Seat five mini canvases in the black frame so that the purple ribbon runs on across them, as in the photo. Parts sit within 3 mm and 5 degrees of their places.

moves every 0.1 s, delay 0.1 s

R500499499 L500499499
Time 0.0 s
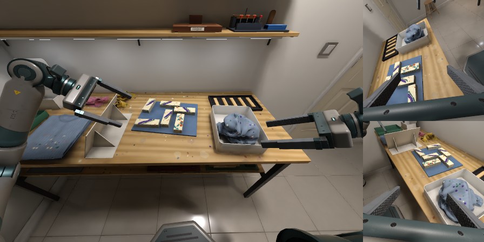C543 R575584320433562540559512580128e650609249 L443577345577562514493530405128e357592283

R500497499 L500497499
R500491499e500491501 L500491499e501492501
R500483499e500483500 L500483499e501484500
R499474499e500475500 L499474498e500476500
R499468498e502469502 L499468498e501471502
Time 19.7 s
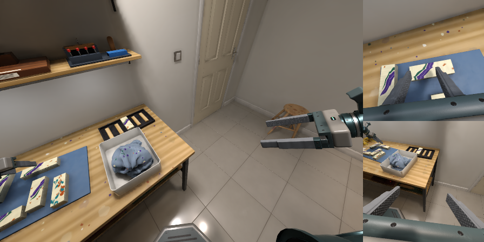C543 R575584321433562540559512580128e650608250 L297649315474584548587499549066e333551210

L451508448501502501500e504492479
L457509455
L467511465
L478512476
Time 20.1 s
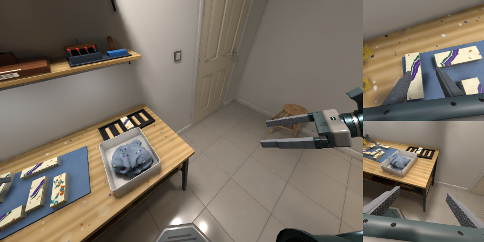C543 R575584321433562540559512580128e650608250 L283651300474583549588499548066e334548205

L488510487
hold
hold
hold
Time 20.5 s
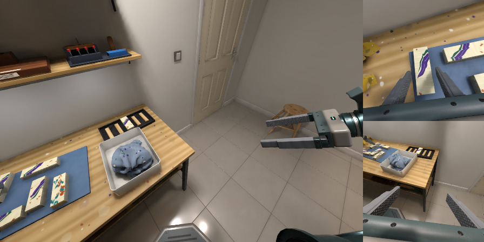C543 R575584321433562540559512580128e651608250 L279655296474583549588499548066e334549205

hold
L501499499
hold
L502499499
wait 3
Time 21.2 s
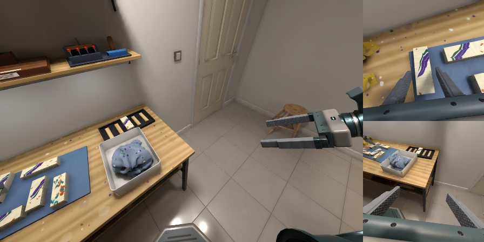C543 R575584321433562540559512580128e650608250 L279655295474583549588500548066e334549205

L499502502
L496505505
L494510508
L494513509
L495514509
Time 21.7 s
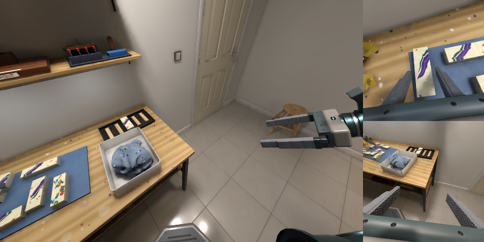C543 R575584321433562540559512580128e650608250 L277657297474583549588500548066e333551208

L496513508
L496511506
L498508504
L499504502
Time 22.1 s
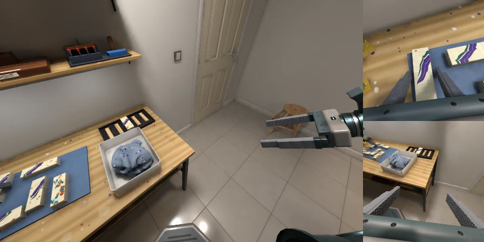C543 R575584321433562540559512580128e651608250 L276662300474583549588499548066e333554212

L500501501
hold
hold
hold
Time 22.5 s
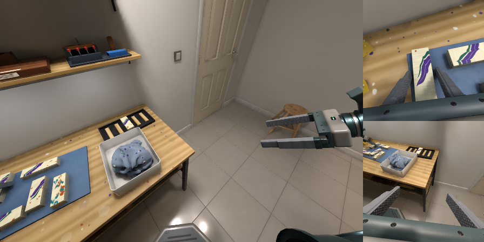C543 R575584321433562540559512580128e650608250 L276663301474583549588500548066e333555213

L500499499500500500471
hold
L501499499
hold
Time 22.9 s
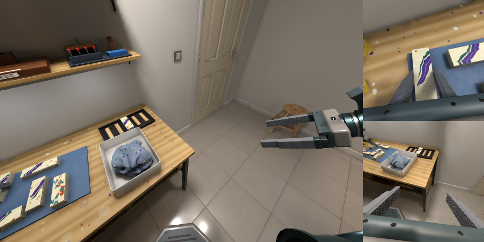C543 R575584321433562540559512580128e650608250 L275663301474583549588500548050e332555213

L501496499
L501491499
L501482499
L501473499
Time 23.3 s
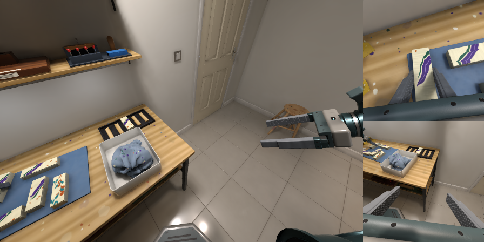C543 R575584321433562540559512580128e651608250 L276662301474583549588500548050e333554213

L508468506
L519466518
L534471533500499500500
L545477544500497500500
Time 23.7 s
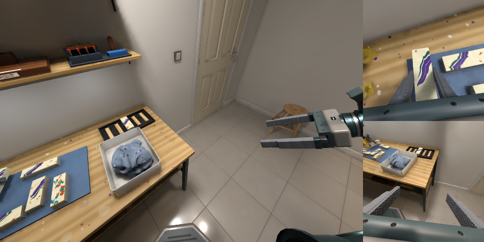C543 R575584321433562540559512580128e651608250 L281651306474583549588500548050e333551209

L553483552500496500500
L556487556500496500500
L557490557501496500500
L558492556501496500500
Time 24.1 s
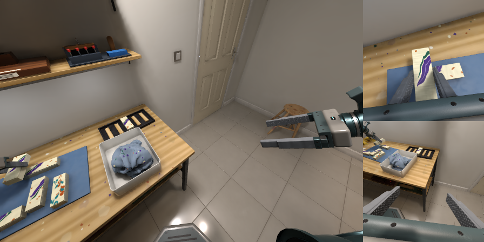C543 R575584321433562540559512580128e650608250 L297647322472584547586500551050e332553214

L558493556501496500500
L558495557500496500500e500520551
L558496557500495500500e504521557
L558497557500495501500
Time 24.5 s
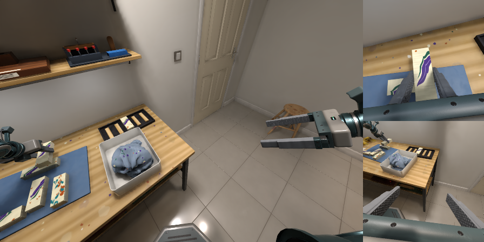C543 R575584321433562540559512580128e650608250 L316645341470584546583500556050e332560228

L558499556500495501500
L558500556501496501500
L558501556501496500500
L558503555500496500500e525520569
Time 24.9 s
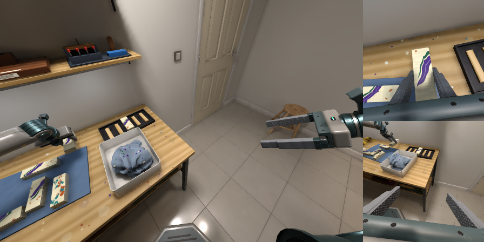C543 R575584321433562540559512580128e650609249 L338646363466583544579500561050e337570254

L558505555500496500500e530517571
L557507555500496500500
L554510552501497500500
L548512546501498500500
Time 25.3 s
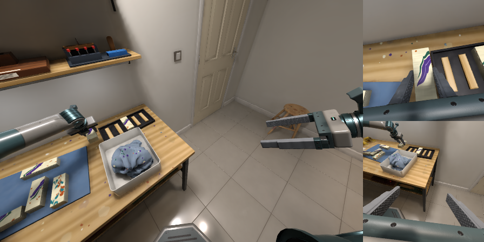C543 R575584320433562540559512580128e650608249 L355648380465584542577500564050e344574272

L537513535
L525514523
L513511512
L506507505
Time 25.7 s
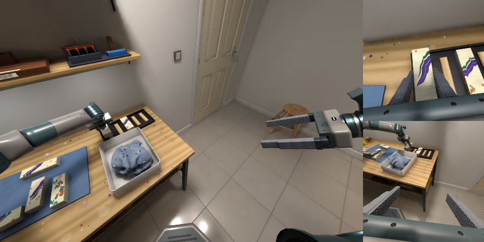C543 R575584320433562540559513580128e650608249 L367653392464583542576500565049e355579287

hold
L500500499
hold
L500499499500499500500
L500499499
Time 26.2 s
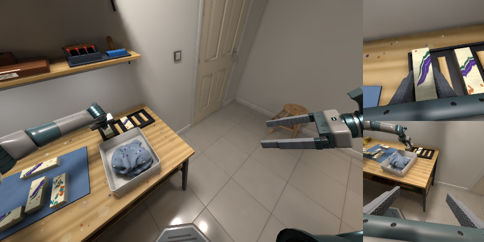C543 R575584320433562540559512580128e650608249 L368654393464583542576500565049e357581289

hold
hold
L500502498
L500507498
L500512498
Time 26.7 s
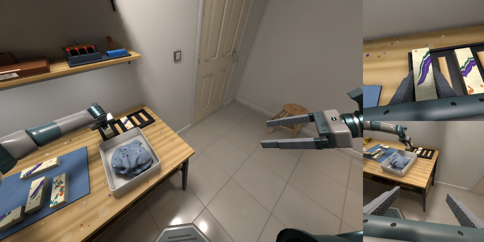C543 R575584320433562540559513580128e650608249 L368654393464583542575500566049e357581289

L500514499
L500514499
L500513499
L500511499
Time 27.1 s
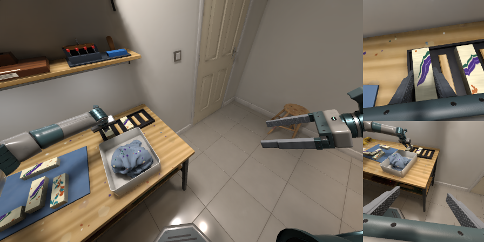C543 R575584320433562540559512580128e650608249 L368660393464583542575500566049e358584289

L500510499
L500508499
L499506499
hold
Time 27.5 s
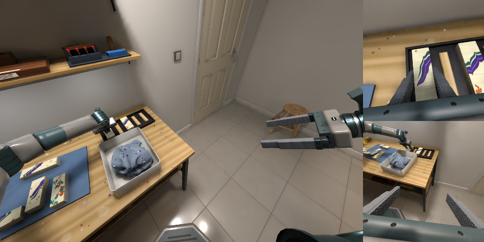C543 R575584320433562540559512580128e650608249 L368663393464583542575500566050e359585289

hold
L499501499500500500500
hold
hold
L500499499
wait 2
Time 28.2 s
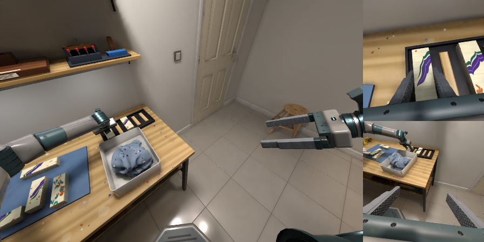C543 R575584320433562540559513580128e650608249 L368664393464583542575500566049e359585290

hold
hold
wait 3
L500499499500500500510
L500499499500500500507
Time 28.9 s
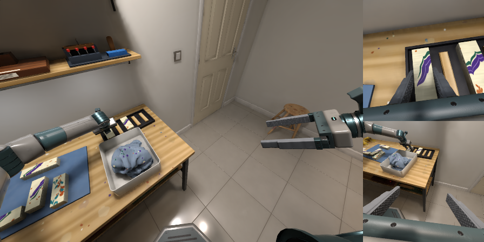C543 R575584320433562540559512580128e650608249 L368664393464583542575500566049e359585289

hold
L500496499
L499493499
L499485499
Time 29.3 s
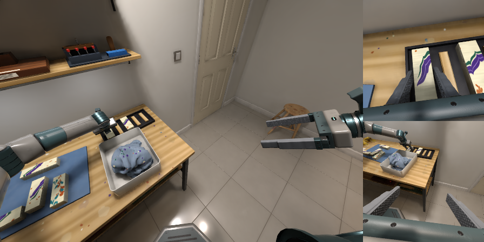C543 R575584320433562540559512580128e650608249 L369663393464583542576500566056e359585289

L499477499
L493470493500498500500
L482467481500493500500
L470470468500485500500
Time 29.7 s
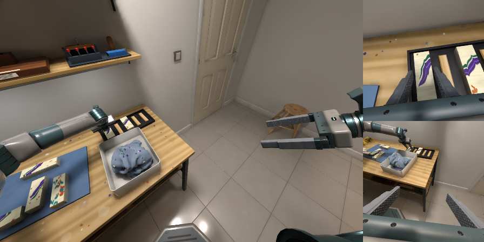C543 R575584320433562540559513580128e650608249 L368657392463583542575500566056e357582288

L459476459500475500510
L454483454500469500500
L453489451499465500500
L453492450499464500500e491494488
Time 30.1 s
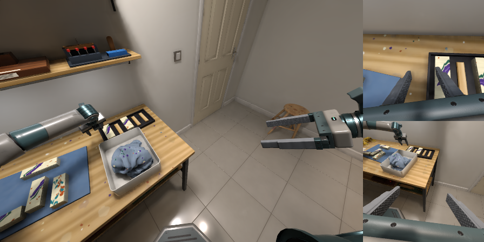C543 R575584320433562540559512580128e650608249 L356648380455583532557499582066e351579282

L454494449499464500500
L454495449500464501500
L454497448500464500500
L455500448500464500500
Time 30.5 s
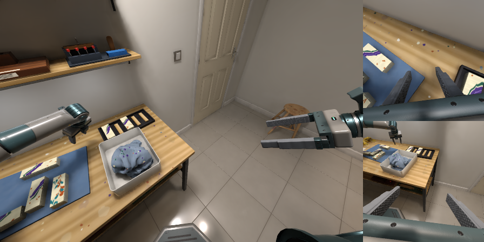C543 R575584320433562540559513580128e650608249 L338646361445583508513500599066e347577276

L456501449499464500500
L457504449499465500500
L457506450499465500500
L459509452500470500500
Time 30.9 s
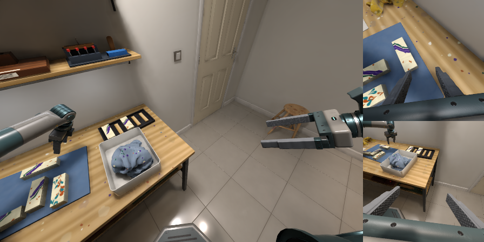C543 R575584320433562540559512580128e650608249 L325646346446583487476500597066e345577272

L462513457500477501500
L471516466500486501500
L480516478
L490512488
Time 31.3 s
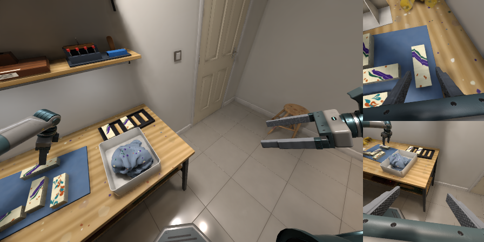C543 R575584320433562540559512580128e650608250 L310652331453583471447500585066e343578266

L497506495500500500500
hold
hold
L500500499
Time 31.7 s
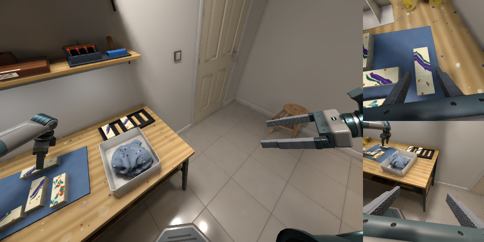C543 R575584320433562540559512580128e650608249 L309654329453583471447500585066e342578266

L498503497
L496507496
L494511494
L492514493
L491515493
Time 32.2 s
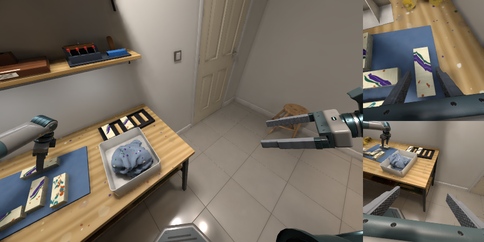C543 R575584320433562540559512580128e650608249 L307657328453583471447500585066e342580265

L491515493
L493513494
L495509496
L497505497
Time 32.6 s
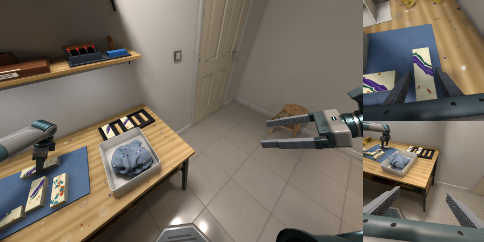C543 R575584320433562540559512580128e650608250 L304662326453583470447500585066e343581264

hold
hold
hold
hold
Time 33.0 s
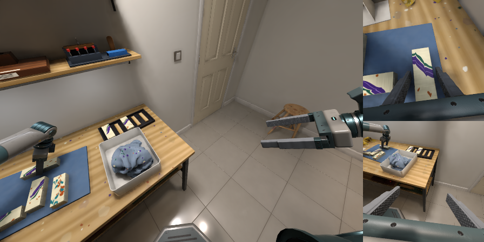C543 R575584320433562540559512580128e650608249 L304663325453583471447500585066e343581264

hold
hold
hold
L500498499
hold
hold
L500499500500500500471
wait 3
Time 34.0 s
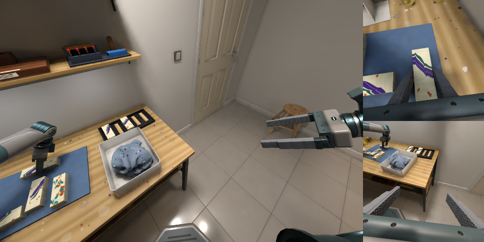C543 R575584321433562540559512580128e650608250 L304663325453583471447500585050e343581264

L500496499
L500491499
L500483499
L501474499
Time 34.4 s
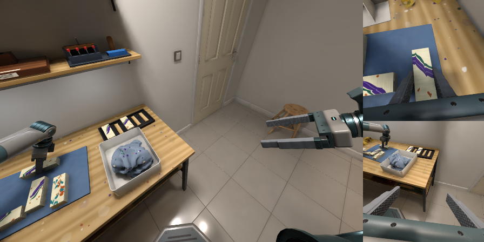C543 R575584320433562540559512580128e650608249 L304662325453583471447500585049e343581264

L507467505500501500500e497485501
L519465517500505500500
L534469533500512500500
L546476548500522500500
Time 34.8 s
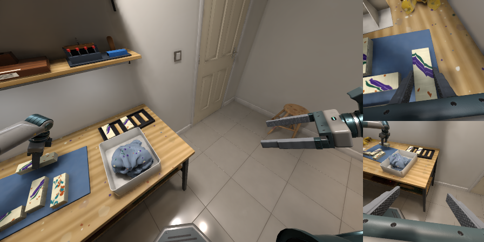C543 R575584321433562540559512580128e650608250 L307652329452583473450500587049e341577264

L553482557500529500500
L557486560500534500500
L559490561500536500500
L560493562500537500500
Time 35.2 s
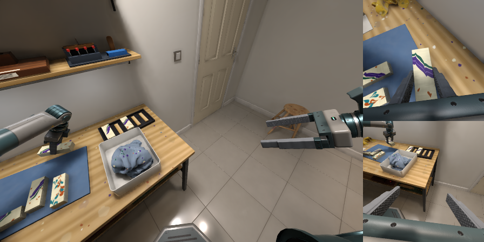C543 R575584320433562540559512580128e650608249 L325646348446583490482500598049e344576271

L560496562500537500500
L561498563501537499500e517501528
L562499562501537499500
L563501562501537499500
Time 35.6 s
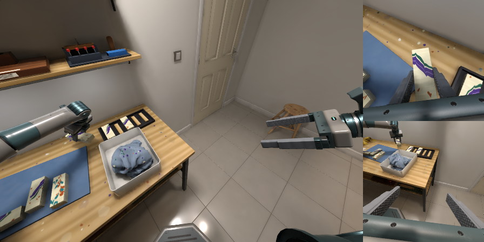C543 R575584320433562540559512580128e650608249 L345645370447583514526500597049e350577280

L563504561501537500500
L563506561501536500500
L559509556501531500500
L552513549501523499500
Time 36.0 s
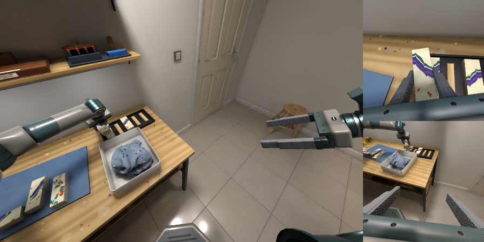C543 R575584320433562540559512580128e650608249 L367646391457583535564500577049e357579290

L540516537501513499500
L526517524501506500500
L514514512501502500500
hold
